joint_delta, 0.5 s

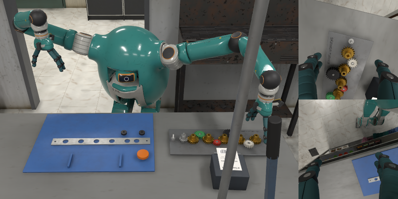R joints 138 111 -72 131 128 -108 -33, 301 -319 211, 0 0 -100, 0 100 0, 126, tips 0 -75 146, 12 74 147, -12 74 147. L joints 75 119 -63 77 -65 84 5, 374 660 86, 0 0 -100, 92 40 0, 126, tips 0 75 145, 12 -73 147, -12 -73 147. Torso joints 388. Base. Camera 1439 471 902, -80 -21 -56, -25 97 0

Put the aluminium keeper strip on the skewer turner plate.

Ri500500500m500500500 L504506555657479492568468t500482500i500521500m500522500 B500500500
